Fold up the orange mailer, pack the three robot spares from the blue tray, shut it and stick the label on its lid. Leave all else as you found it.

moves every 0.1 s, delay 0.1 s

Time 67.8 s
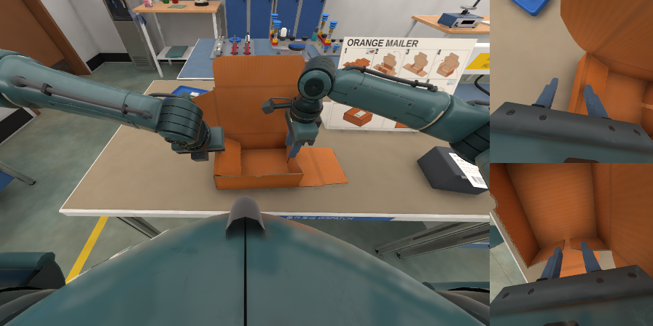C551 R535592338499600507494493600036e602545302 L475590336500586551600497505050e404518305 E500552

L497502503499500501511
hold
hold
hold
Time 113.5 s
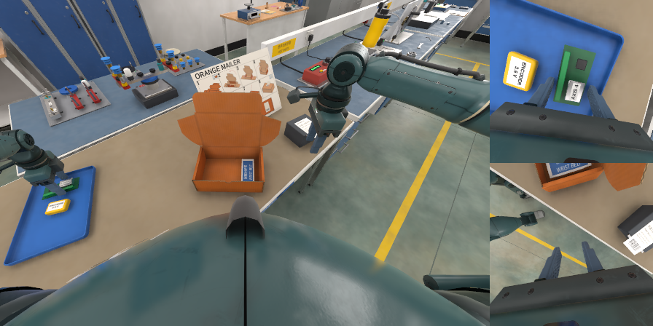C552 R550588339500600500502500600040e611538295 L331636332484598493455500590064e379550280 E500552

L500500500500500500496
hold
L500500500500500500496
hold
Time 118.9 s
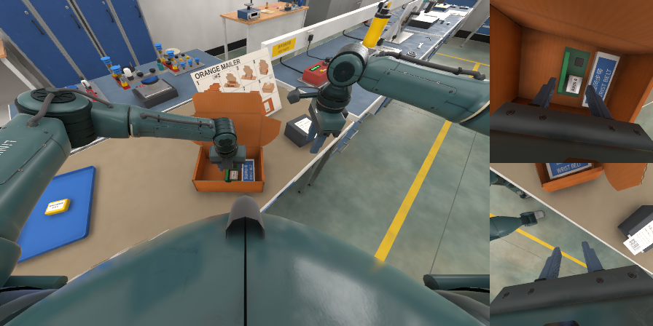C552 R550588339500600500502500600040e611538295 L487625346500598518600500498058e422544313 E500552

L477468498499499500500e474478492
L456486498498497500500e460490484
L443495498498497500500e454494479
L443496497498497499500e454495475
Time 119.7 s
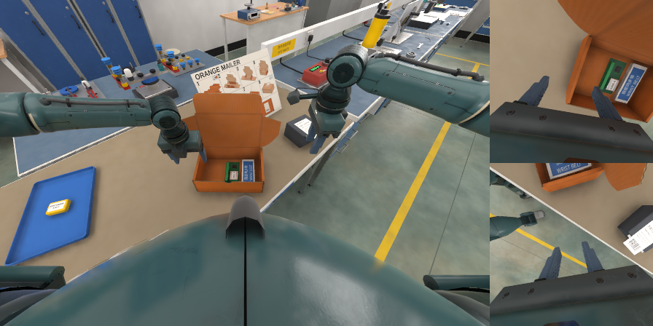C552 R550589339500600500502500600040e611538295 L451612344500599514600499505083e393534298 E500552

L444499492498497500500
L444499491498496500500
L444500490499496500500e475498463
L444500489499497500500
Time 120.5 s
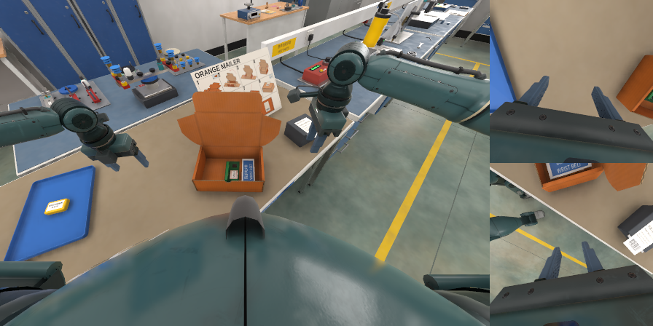C552 R550588339500600500502500600040e611538295 L404611335500600509599499515083e371533268 E500552

L445500489498496500500
L444500489498497500500
L444501489498497500500
L445502488499496500500
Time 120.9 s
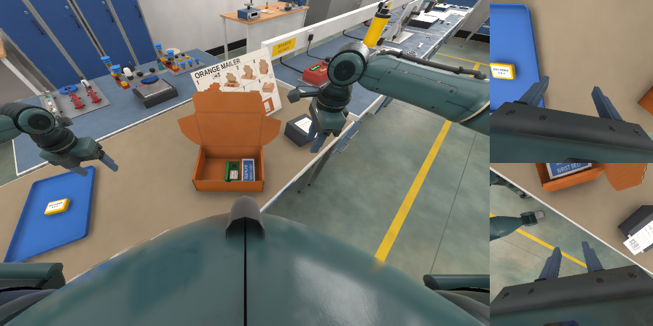C552 R550588339500600500502500600040e611538295 L380611330500600505598499519083e368535257 E500552

L446505485499496500500
L448508481498497500500
L450512477498497500500
L453515474498496500500
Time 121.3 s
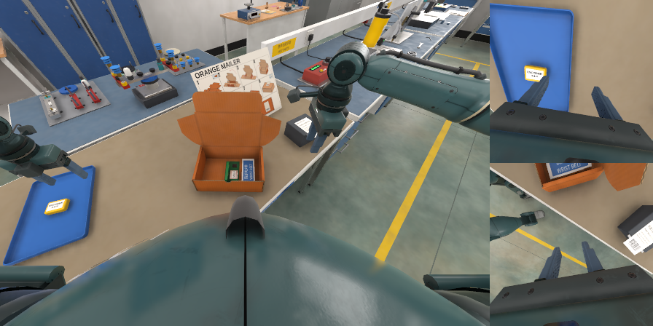C552 R550588339500600500502500600040e611538295 L358613323500600503597499524083e367536250 E500552

L454518472498496501500
L458517473499497501500
L473511482499498500500
L490504493
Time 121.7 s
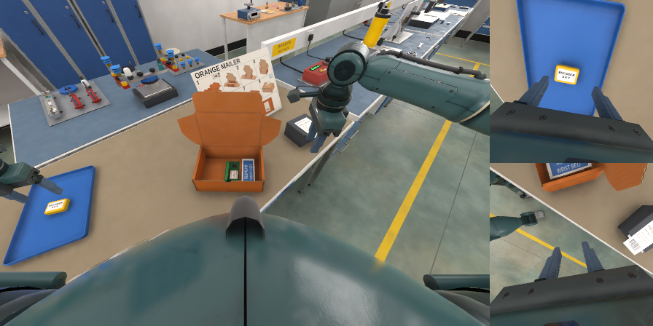C552 R550588339500600500502500600040e611538295 L340620311500600501596500529083e366536247 E500552

hold
hold
hold
hold
L502520500500500501496e500500509
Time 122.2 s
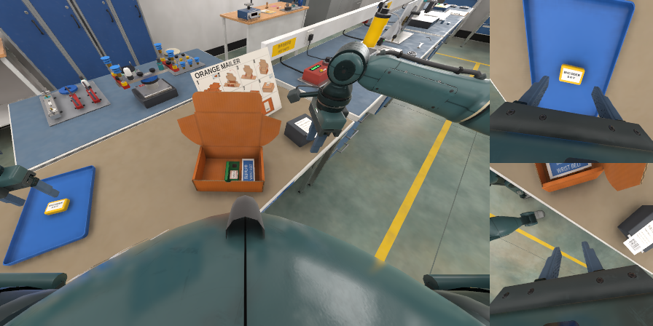C552 R550588339500600500503500600040e611538295 L339621311500600500596500529083e366537247 E500552

L503539500e502502518
L502541500500500500496e503504521
L500530500
L500516500501500500496
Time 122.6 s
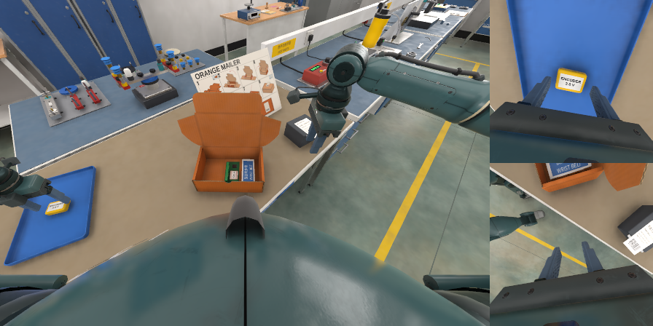C552 R550589339500600500502500600040e611538295 L340633311500600500596500529075e367538253 E500552

hold
hold
L500499500500500500496
hold
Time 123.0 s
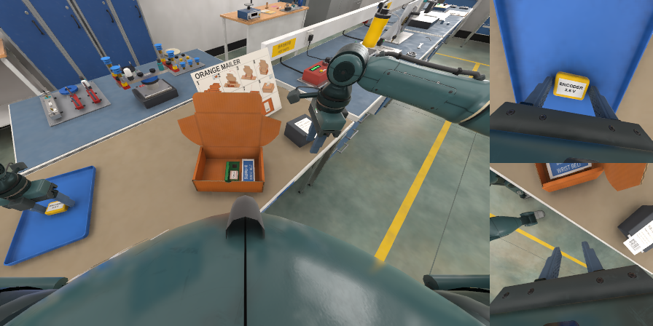C552 R550588339500600500502500600040e611538295 L340637311500600501596500529071e367539255 E500552

L500500500500500500496
L500500500
L500500500500500500496
hold
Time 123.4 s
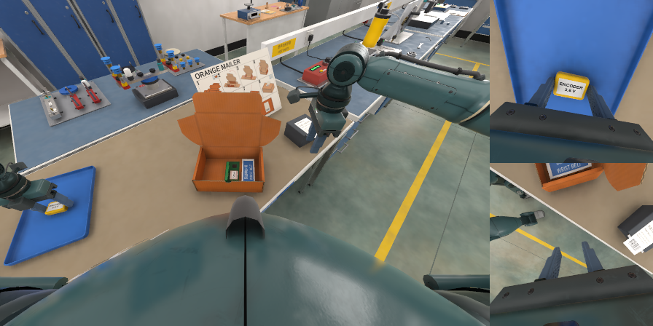C552 R550588339500600500502500600040e611538295 L340637311500600501596500529063e367539255 E500552

L500500500500500500496
hold
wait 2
L504479501500501500496
L510459502500503500500
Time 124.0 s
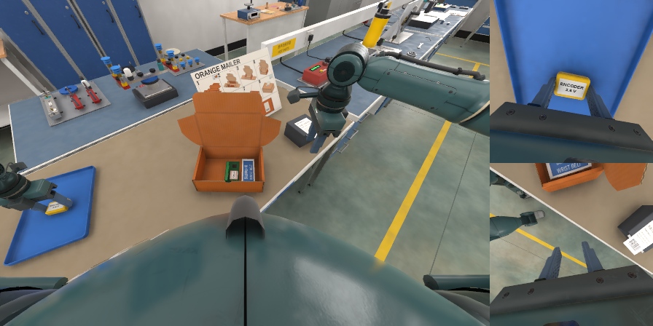C552 R550588339500600500502500600040e611538295 L340636310500600500596500529058e367539255 E500552

L518455504500509501500
L526463506500516501500
L532469509499520500500
L536471510499520500500
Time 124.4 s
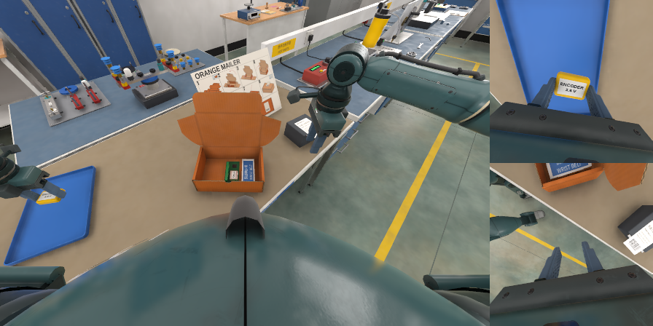C552 R550588339500600500502500600040e611538295 L349619313499600501599501513058e366536245 E500552

L540477510500520500500
L543483510500520500500
L545491511500520500500
L547496512500519500500
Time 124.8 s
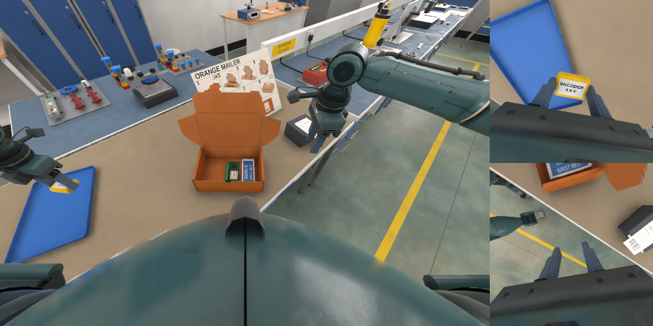C552 R550588339500600500502500600040e611538295 L365611317499600500599501484058e366536244 E500552

L548499512500519499500
L548500512500520499500
L548500513500520500500e504496525
Re500498501 L548500513500520500500e506495528
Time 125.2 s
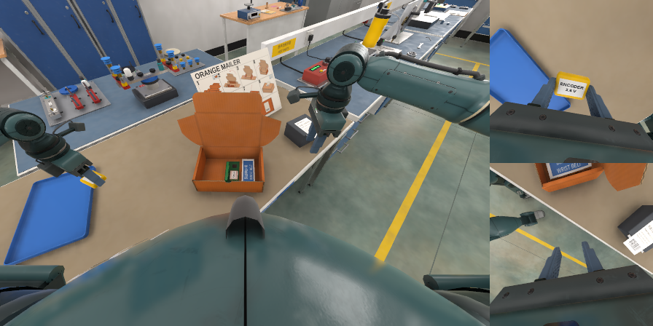C552 R550588339500600500502500600040e611538295 L385610323500600501590500457058e367535251 E500552

L548500512500520500500e507496530
L547500512500519500500e509497530
L548500512500519500500e511497533
L548500512500520499500e513497533
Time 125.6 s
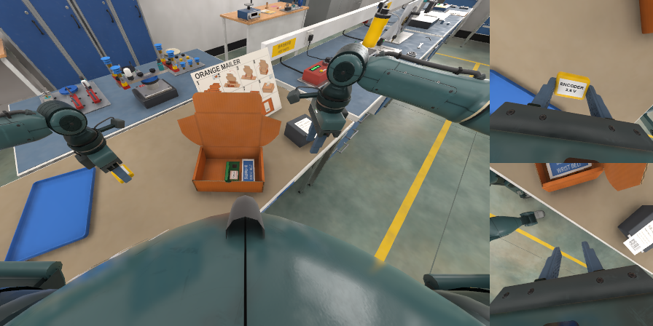C552 R550588339500600500502500600040e611538295 L405610328499600500574501433058e370534263 E500552

L548499512500520499500e517497536
L547500512500520500500
L547500512500519500500
L548501512500519500500
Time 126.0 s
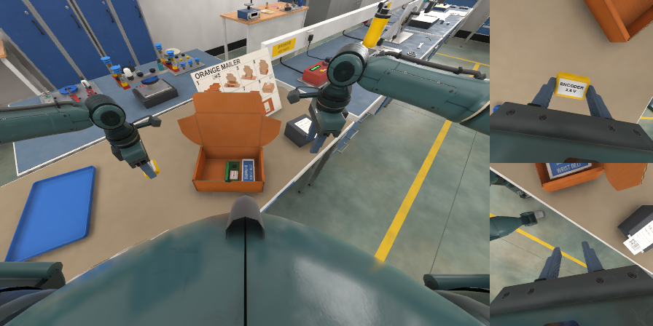C552 R550588339500600500502500600040e611538295 L426610333500600500552500415058e376532278 E500552

L548501512501520500500
L548502511501520500500e530499534
L548504510500519500500
L547504510500519500500
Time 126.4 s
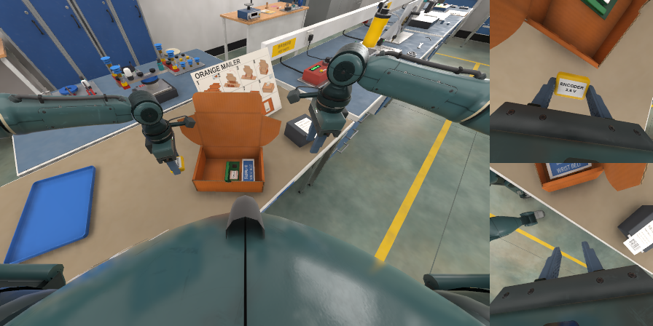C552 R550588339500600500502500600040e611538295 L446611338500600500526501403058e387532293 E500552

L544505509500520499500
L540508509500518499500
L535520511500512499500
L528533511e532516518
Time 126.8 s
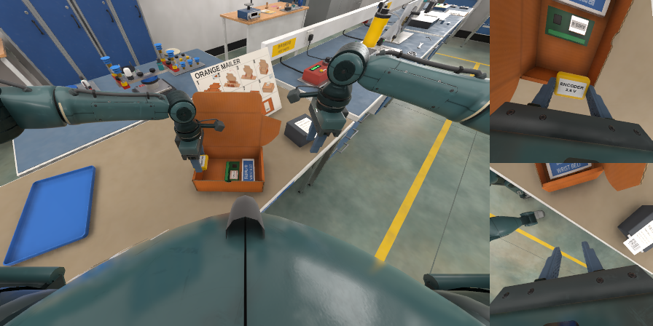C552 R550588339500600500502500600040e611538295 L464614342500600500499500400058e401534304 E500552

L516543508
L506544504
L500538501
L499527500501499500510
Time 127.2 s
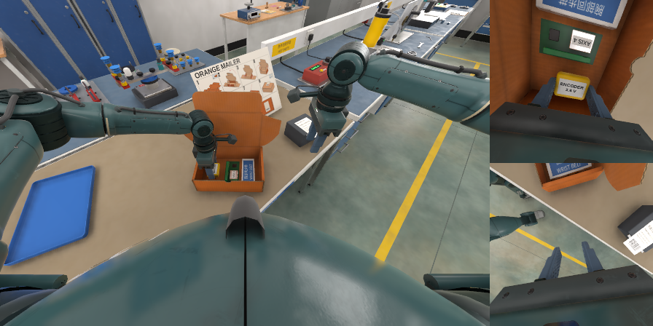C552 R550588339500600500502500600040e611538295 L470631345501600500497500400058e411543309 E500552

L499514500
hold
hold
L500497500
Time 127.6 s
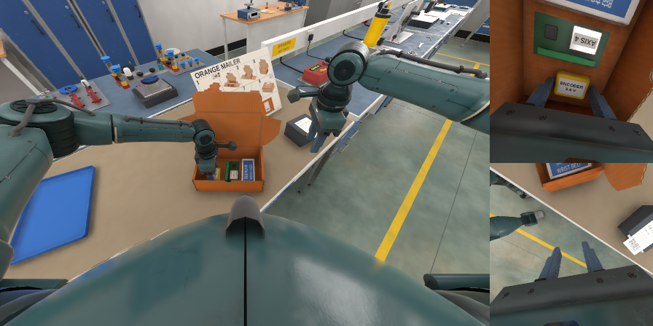C552 R550588339500600500502500600040e611538295 L470637345500600500498500400068e413547309 E500552

L500480500
L500460500e493477500
L500449500e490471498
Re500501500 L498449499500501499496e487473495
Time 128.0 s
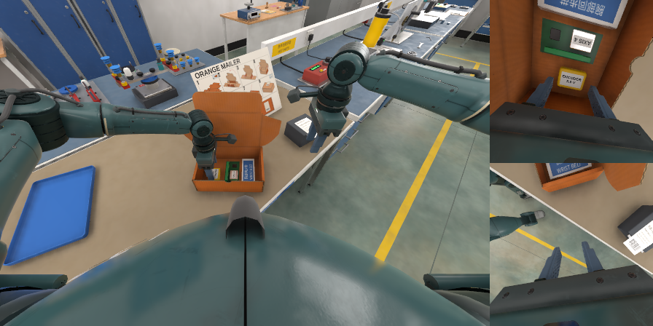C552 R550588339500600500502500600040e611538295 L470626345500600501498501400068e411543309 E500552

L492454496499500494500e476478489
L483458495498499489496
L476462501498499486500
R498498502500500500490 L472466509499500485496
